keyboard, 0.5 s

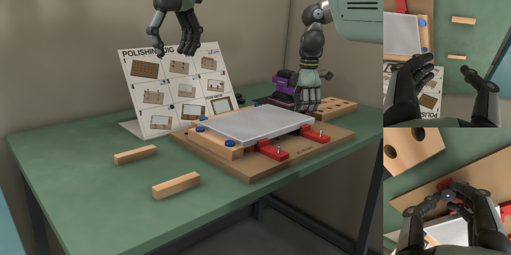R 392 348 1092, -1 100 0, 28 0 -96, 26, tips 0 -21 145, 23 13 144, 0 22 147, -23 5 142. L -42 102 785, 0 100 0, -79 0 -61, 54, tips 0 37 145, 23 -35 146, 0 -35 146, -23 -35 146. Base. Camera 405, 0 36 93, 100 0 0

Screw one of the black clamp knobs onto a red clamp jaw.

R> d1 e58 x17 L> d1
